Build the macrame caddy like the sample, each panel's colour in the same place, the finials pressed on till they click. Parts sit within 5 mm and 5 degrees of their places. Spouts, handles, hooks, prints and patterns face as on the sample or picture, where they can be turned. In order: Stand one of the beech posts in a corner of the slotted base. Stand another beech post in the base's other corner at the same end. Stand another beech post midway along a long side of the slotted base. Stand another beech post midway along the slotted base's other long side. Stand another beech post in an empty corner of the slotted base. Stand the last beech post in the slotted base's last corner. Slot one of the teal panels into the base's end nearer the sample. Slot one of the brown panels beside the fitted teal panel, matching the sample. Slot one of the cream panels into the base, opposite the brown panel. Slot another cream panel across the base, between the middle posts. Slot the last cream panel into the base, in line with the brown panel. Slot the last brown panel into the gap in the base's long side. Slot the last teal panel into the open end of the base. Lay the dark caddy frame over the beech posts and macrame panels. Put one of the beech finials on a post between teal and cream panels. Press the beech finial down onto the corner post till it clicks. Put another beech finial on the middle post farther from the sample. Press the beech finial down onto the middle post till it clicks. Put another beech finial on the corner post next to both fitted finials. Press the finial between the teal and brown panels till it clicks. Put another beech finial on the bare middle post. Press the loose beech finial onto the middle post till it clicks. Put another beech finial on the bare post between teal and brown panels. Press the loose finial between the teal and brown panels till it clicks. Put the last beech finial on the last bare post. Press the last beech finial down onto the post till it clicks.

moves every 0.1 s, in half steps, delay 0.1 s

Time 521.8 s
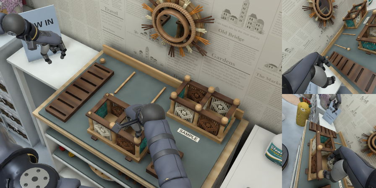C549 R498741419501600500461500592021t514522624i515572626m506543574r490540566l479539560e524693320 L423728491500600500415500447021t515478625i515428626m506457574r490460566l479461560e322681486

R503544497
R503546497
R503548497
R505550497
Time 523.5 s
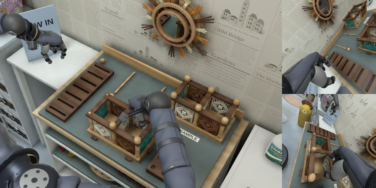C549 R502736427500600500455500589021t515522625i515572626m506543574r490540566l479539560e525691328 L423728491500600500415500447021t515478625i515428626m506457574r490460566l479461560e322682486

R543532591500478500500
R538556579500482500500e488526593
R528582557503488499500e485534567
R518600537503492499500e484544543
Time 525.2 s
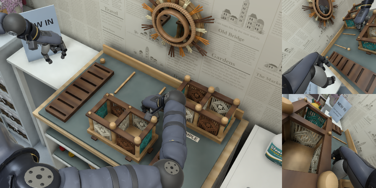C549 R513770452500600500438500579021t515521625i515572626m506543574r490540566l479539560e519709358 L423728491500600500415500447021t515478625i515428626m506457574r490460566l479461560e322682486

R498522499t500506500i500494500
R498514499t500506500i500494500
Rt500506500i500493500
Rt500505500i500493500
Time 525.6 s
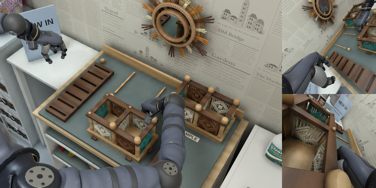C549 R513774452500600500438500579013t515527625i515567626m506543574r490540566l479539560e518711358 L423728491500600500415500447021t515478625i515428626m506457574r490460566l479461560e322681486

Rt500505500i501493500
Rt500504498i501495498
Rt500509497i501491497m500500498r500500498l500501498
Rt501513496i501488496m500500497r500500497l501500497
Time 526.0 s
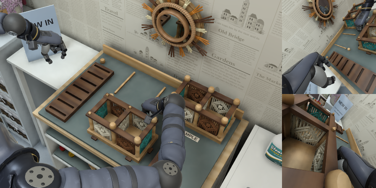C549 R513774452500600500438500579010t515528625i516563626m506543574r490540566l479539560e518711358 L423728491500600500415500447021t515478625i515428626m506457574r490460566l479461560e322681486

R500488500i501489497
R500472500t502513497i502489497m500500497r500500497l501500497
R498446499m500500497r500500497
R494424498500502500500m500500497l500500498e516458490
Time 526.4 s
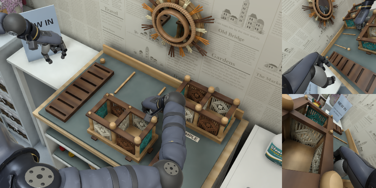C549 R513770452500600500438500579009t515529624i515562626m507544571r490540562l479539556e519710358 L423728491500600500415500447021t515478625i515428626m506457574r490460566l479461560e322682486

R488404498500506500500m500500497r500500497l500500498
R478398495499508502500
R463402492499514502500m500500497r500501497l500501498
R445416489500522500500
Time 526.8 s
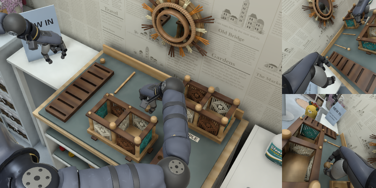C549 R510750451500600500442500582009t515529625i516563626m507544567r491540559l479539554e522701355 L423728491500600500415500447021t515478625i515428626m506457574r490460566l479461560e322682486

R431440487500528500500m500500497l500501498e511458472
R429464486500528500500m500500497r499501499
R450492493499520502500
R476510497499510502500
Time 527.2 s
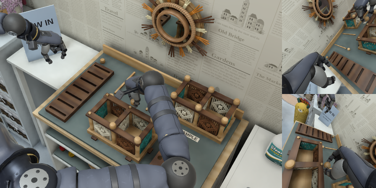C549 R496739448501600500458500591009t515529625i516563626m507544564r490541557l479541552e525692350 L423728491500600500415500447021t515478625i515428626m506457574r490460566l479461560e322682486

R492514500m500501499r500501499l500501499
R498506499
hold
hold
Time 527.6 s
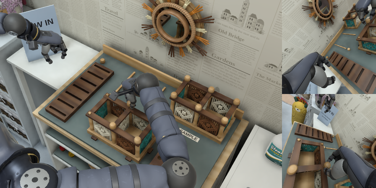C549 R494741448500600500461500592009t515529625i516563626m507545562r490542556l478542551e525693350 L423728491500600500415500447021t515478625i515428626m506457574r490460566l479461560e322682486

hold
hold
R502508501499500497500
R499514502497500497500
R499516502
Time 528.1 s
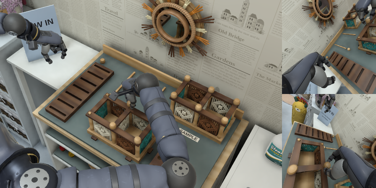C549 R494742448501600500461501592009t515529625i516563626m507545562r490542556l478542551e525693350 L423728491500600500415500447021t515478625i515428626m506457574r490460566l479461560e322682486

R499512502
R500512500
R500510500t502510497i501491497r500501500
R500506500t500503499i500497499
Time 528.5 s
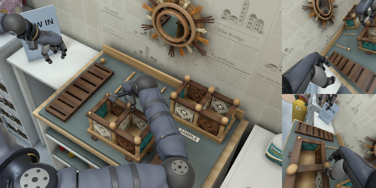C549 R494744448501600498461502592009t515529625i516563626m507545562r490542556l478542551e524694351 L423728491500600500415500447021t515478625i515428626m506457574r490460566l479461560e322682486

Rt500499500i500501500r500499500
Rt499498500i500502500r500499500
Rt500497500i500503500
Rt500496500i500504500
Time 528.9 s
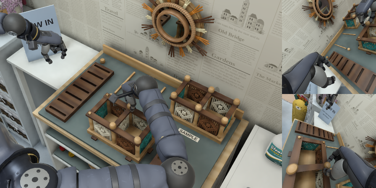C549 R494745448501600498461502592012t516528625i515564626m507545562r490542556l478542551e524694351 L423728491500600500415500447021t515478625i515428626m506457574r490460566l479461560e322682486

Rt500493500i500508500m500499505r500500503l500499503
Rt500495500m500499506r500499503
Rt500497500m500501507r500499507l501498506
Rm500500506l500499503
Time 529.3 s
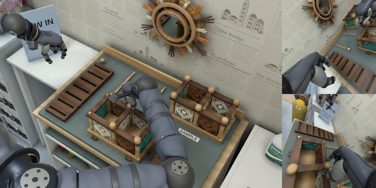C549 R494745448501600498461502592021t515522625i515571626m507544566r490541558l478541553e524694351 L423728491500600500415500447021t515478625i515428626m506457574r490460566l479461560e322682486

R501498498m499500505
R501490498m499499504r500500502l500500502
R500480500i500499500r500500502
R499472504r500500502
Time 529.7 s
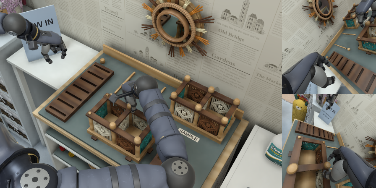C549 R494745448501600498461502592023t515521625i516573626m506544573r490541564l478540556e524694351 L423728491500600500415500447021t515478625i515428626m506457574r490460566l479461560e322682486

R495470509l500500502
R491478522502500501500
R487492534503500503500
R488502530l501500501
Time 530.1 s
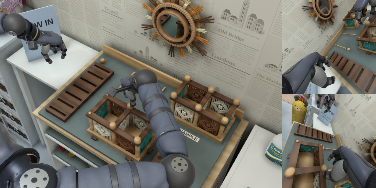C549 R493739450501600499461501592022t515521625i516572626m506543574r490540566l478539559e524692353 L423728491500600500415500447021t515478625i515428626m506457574r490460566l479461560e322682486

R494510519
R498516506
R500520500e499500502
R501522498e500502500
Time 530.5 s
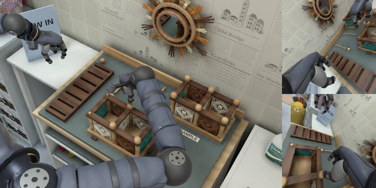C549 R491740455500600500461500592022t515521624i516572626m506543574r490541566l479539560e523693357 L423728491500600500415500447021t515478625i515428626m506457574r490460566l479461560e322682486

R502528501
R502534501
R504540499
R505544497
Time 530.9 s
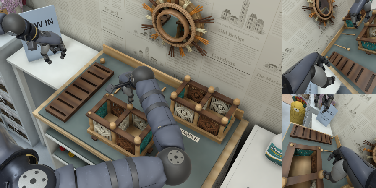C549 R491741455501600500461500592022t515520624i516572626m506543574r490541566l479539560e523693358 L423728491500600500415500447021t515478625i515428626m506457574r490460566l479461560e322682486

R505546497t500501501
R505548497
R505550497t500501501
R505554497
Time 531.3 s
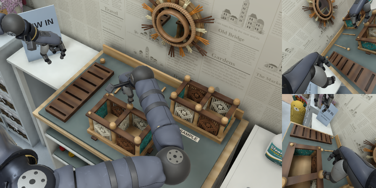C549 R491741455501600499461501592022t515521624i516572626m506543574r490541566l479539560e523693358 L422728491500600500415500447021t515478625i515428626m506457574r490460566l479461560e322682486

R505556497
R505558497
R505560497t500502502
hold
hold
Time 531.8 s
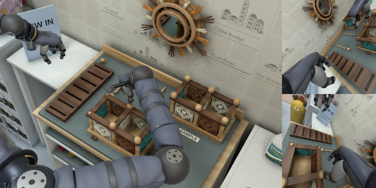C549 R491741455502600499461501592022t515521624i516572626m506543574r490541566l479539560e523693359 L422728490500600500415501447021t515478625i515428626m506457574r490460566l479461560e322682486

R508562496
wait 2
R506546495 L511496512498496499500t500501500i500499500e502492501
R503528497 L515490517498492499500e511488504
R503510499 L525500527498482499500
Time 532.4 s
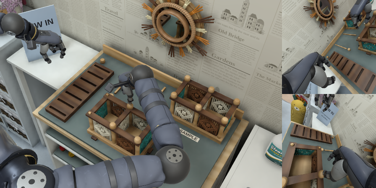C549 R491741455502600498461502592021t514522625i516572626m506543574r490541566l479539560e523692359 L423727491501600500416501446021t515478625i515428626m506457574r490460566l479461560e322681486

R503494497 L530514532499472497500
R504482495506502502500 L532526537499466496500
R509472490506504502500t500500499 L533532542500464494500
R529470474502512501500t500499499 L533536542498462493500
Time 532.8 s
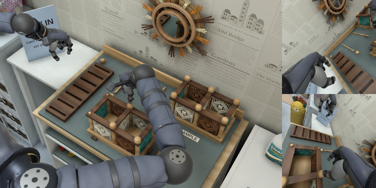C549 R492738455500600500462501592020t515523626i516572626m506543574r490541566l479539560e523692357 L429730499503600499429502430022t515479625i515427626m506456574r490460566l479461560e328681489

R552472454500520500500 L535538542498462493500
R572478439502526501500 L535538541500462494500
R580484431502530501500e509486413 L535536541499462496500e555510517
R581486429499530502500e504484415 L535536541499462496500e558510516
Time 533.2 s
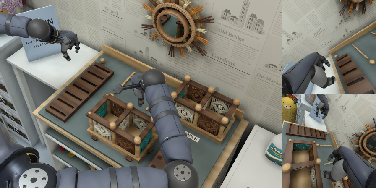C549 R504733445500600501476499597021t515522625i516572626m506543574r490541566l479539560e525690346 L437738508508600499451503413022t515479625i515427626m506456574r490460566l479461560e338684492

R580486431498530499500e499486422 L535536542500462494500e558512510
R579486430498530499500e494492425 L533538542498462493500e560518508
R580486431500532500500e492492426 L533536542498462493500e563518505
R581488429500532500500 L535536541500462494500e564522503
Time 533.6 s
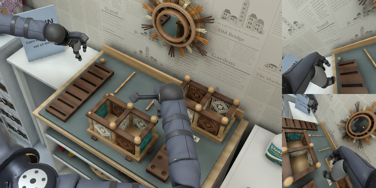C549 R521730430500600500499500600021t515522625i516572626m506543574r490541566l479539560e526687328 L444746517512599500478503403022t515479625i515427626m506456574r490460566l479461560e350686495

R581488429500530500500 L535536541500462494500e563520501
R581486429500530500500 L535536541500462494500
R580486431498532499500 L533536542497462495500
R580486431498532499500 L533538542497462495500
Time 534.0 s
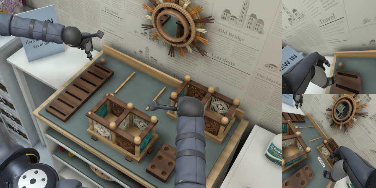C549 R539727415500600501522499598021t515522625i516572626m506543574r490541566l479539560e523685314 L452753526516599504506503400022t515479625i515427626m506456574r490460566l479461560e364690495

R580488431500530500500 L534538540500462494500
R575494434500528500500 L532542537500464494500
R566504443500524500500 L529544534499468496500
R542514465498516499500 L518540522499480497500
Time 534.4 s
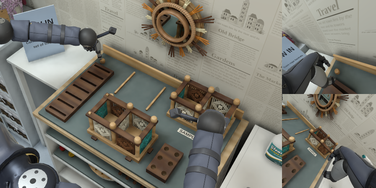C549 R556725401500600501542500591021t515522625i516572626m506543574r490541566l479539560e520685305 L458762535519598507533500406022t515479625i515427626m506456574r490460566l479461560e378697493

R519520485498508499500 L509532511501490498500
R503514497 L501518504
hold
R498500499
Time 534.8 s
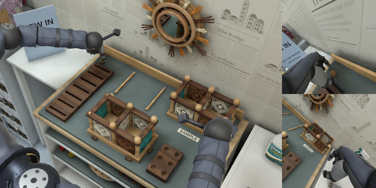C549 R560728398500600500547500588021t515522625i516572626m506543574r490541566l479539560e519686303 L460768537519598508540500408022t515479625i515427626m506456574r490460566l479461560e385701491

hold
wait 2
L500500500
L500500500
L500502500
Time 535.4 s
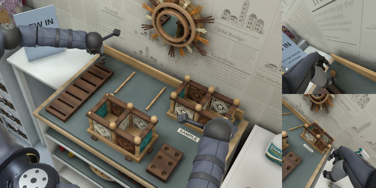C549 R560728398500600500547500588021t515522625i516572626m506543574r490541566l479539560e519686302 L460768537519598508539500408022t515479625i515427626m506456574r490460566l479461560e385701491

L502508501
L502518501500502500500e507502498
L500524500
L500526500t500495500i500506500
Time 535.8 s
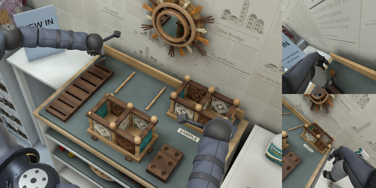C549 R560728398500600500547500588021t515522625i516572626m506543574r490541566l479539560e519686302 L461770537519598508539500408022t515479625i515427626m506456574r490460566l479461560e386701490

L500522500t500494500
L500514500i500507500
L498508499t500495500i500507500
Lt500495500i500507500
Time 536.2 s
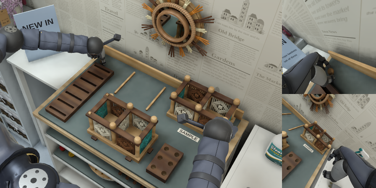C549 R560728398500600500547500588021t515522625i516572626m506543574r490541566l479539560e519686303 L461774537519598508539500408013t515473625i516434626m506456574r490460566l479461560e386703490

Lt500495500i500507500
Lt500497499i500505498
Lt500493498i501509497m500500498r500500498l500499498
L500498500t501488496i502512495m501500497r500500497l501500497
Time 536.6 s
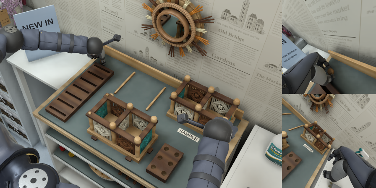C549 R560728398500600500547500588021t515522625i516572626m506543574r490541566l479539560e519686303 L461774537519598508539500408011t515472625i515437626m506456574r490460566l479461560e386704489

L500488500t501487496l501499497
L501472496500502500500t502486496i502512496m500500497r500500497l501499497
L503452478500508500500t501487497m500500497r500500497
L506440456500518500500m500500497l500500498
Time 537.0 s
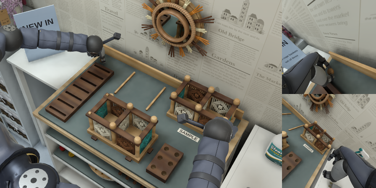C549 R560728398500600500547500588021t515522625i516572626m506543574r490541566l479539560e519686303 L461771536519598508538500407009t515471624i516438625m506456571r490460562l479460556e386702490

L508442433500528500500t501488497m500500497r500500497l500500498e465464516
L509452417500534500500
L510460409500536500500m500500497r500499497l500499498
L512464407497538501500
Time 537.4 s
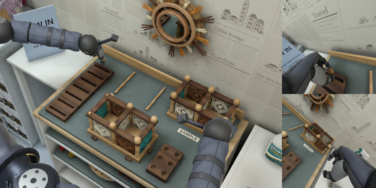C549 R560728398500600500547500588021t515522625i516572626m506543574r490541566l479539560e519686303 L463759521521598504517501402009t515471624i516438625m507456567r490460559l479460554e379696493

R500500500 L514464408497538501500m500500497l500499498
L512464409500538500500t501487497m500500497r499499498e488478505
L512464407500538500500e492476504
L512464407498538499500e502480501
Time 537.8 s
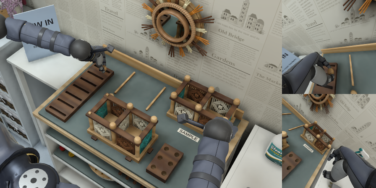C549 R560728398500600500547500588021t515522625i516572626m506543574r490541566l479539560e519686303 L466751502521598498489501401009t515471624i516438625m507456564r490459557l478459552e375692494

L514464408498538499500m500499499r500498499e502486501
L514464410498538499500e509484499
L512464409500538500500e513480498
L512464409500536500500
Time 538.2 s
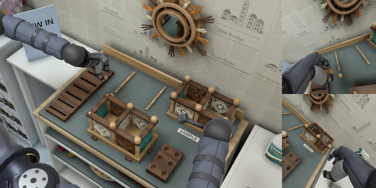C549 R560728398500600500547500588021t515522625i516572626m506543574r490541566l479539560e519686303 L469744482519598492462500407010t515471624i516438625m507455562r490457556l478459551e376688494

L512472414499534502500
L511484426497530501500
L507502452498520499500
L503516476498510499500
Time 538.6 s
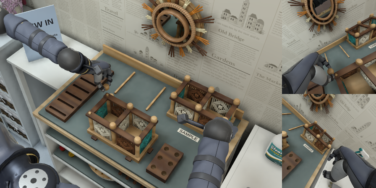C549 R560728398500600500547500588021t515522625i516572626m506543574r490541566l479539560e519686303 L472739465516598488442500419010t515471624i516438625m507455562r490457556l478459551e380686494

L500514492500504500500
hold
hold
hold
hold
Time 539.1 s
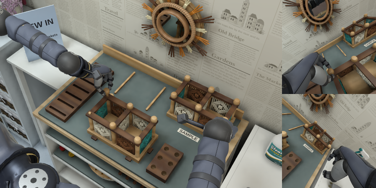C549 R560728398500600500547500588021t515522625i516572626m506543574r490541566l479539560e519686303 L472741463516598488440500420010t515471624i516438625m507455562r490457556l478459551e381687493

L501504503498500499500
L505508504497500501500
L503508503
L502508501
L500510500
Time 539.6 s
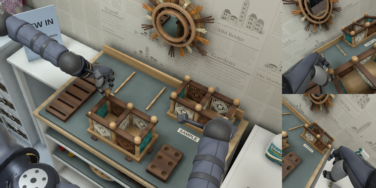C549 R560728398500600500547500588021t515522625i516572626m506543574r490541566l479539560e519686302 L472742463516598486440499420010t515471624i516438625m507455562r490457556l478459551e381688493

L500512500
L498512499
L498512499t502490498i501509498
Lt500497499i500503499
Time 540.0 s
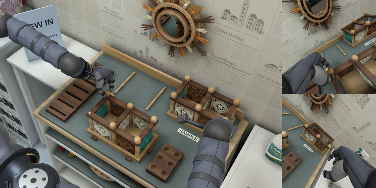C549 R560728398500600500547500588021t515522625i516572626m506543574r490541566l479539560e519686302 L472744463516598486440499420010t515471624i516438625m507455562r490457556l478459551e381689493

Lt500501500i500499500
Lt500502500i500498500
Lt500503500i500497500
Lt500504500i500496500
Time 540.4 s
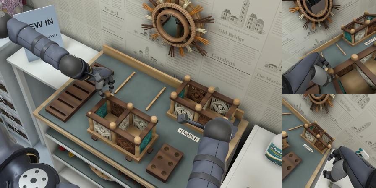C549 R560728398500600500547500588021t515522625i516572626m506543574r490541566l479539560e519686302 L472745463516598486440499420012t515473625i515436626m507455562r490457556l478459551e381690493

Lt500506500i500493500m500501505r500502504l500501502
L500498500m500501506r500501504l500502505
Lm500500507r500502507l500501504e502490501
Re501496498 Lt500501500m500500506
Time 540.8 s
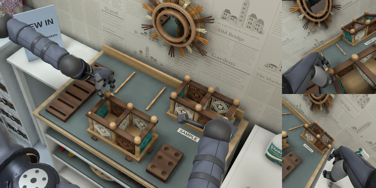C549 R560728398500600500547500588021t515522625i516572626m506543574r490541566l479539560e519686302 L472745463516598486440499420020t515478625i515429626m507456566r490459559l478460553e381690493

Lm500500505r500500504l501500502
L500490500m500501504r500500502
L498484499r500500502l500500502
L500472500l500500502
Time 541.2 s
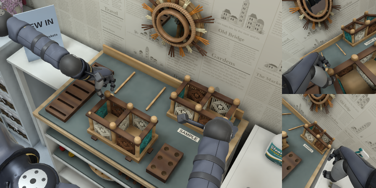C549 R560728398500600500547500588021t515522625i516572626m506543574r490541566l479539560e519685302 L472745463516598486440499420022t515479625i515428626m507456572r490459564l478460556e381688493

L500468500r500500502
L505476504503500503500
L510490509508500509500
L516498516514500517500l501501501
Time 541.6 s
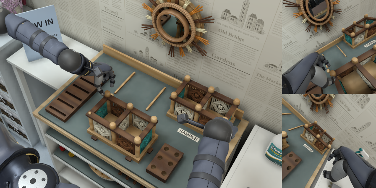C549 R560728398500600500547500588021t515522625i516572626m506543574r490541566l479539560e519685302 L473739464515598487440499420022t515479625i515428626m507457574r490459566l478460559e382685493

L521498521517500520500
L519498519516500516500
L512500514511500512500
L506504508
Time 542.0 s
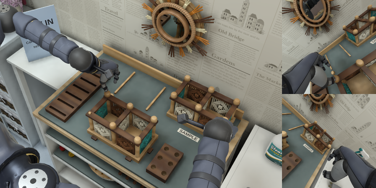C549 R560728398500600500547500588021t515522625i516572626m506543574r490541566l479539560e519685302 L476739468503600497440500420022t515479625i515428626m507457574r490459566l479461560e390682491

L501510503
L498518499
L498520499
L497522501
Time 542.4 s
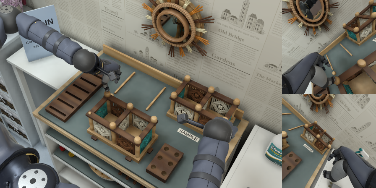C549 R560728398500600500547500588021t515522625i516572626m506543574r490541566l479539560e519685302 L477740469500600500440500420022t515479624i515428626m507457574r490459566l479461560e392682490

L497528501
L497534503
L497540503
L496544505
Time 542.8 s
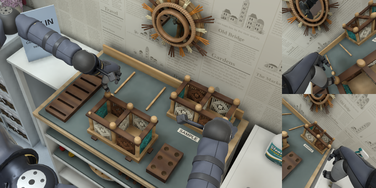C549 R559728397500600500547500588021t515522625i516572626m506543574r490541566l479539560e519685302 L477741469501600499439500420021t514478624i515428626m507457574r490459566l479461560e391683490

L496546505t501501501
L496548505
L496550505
L496554505t501502502
L496556505
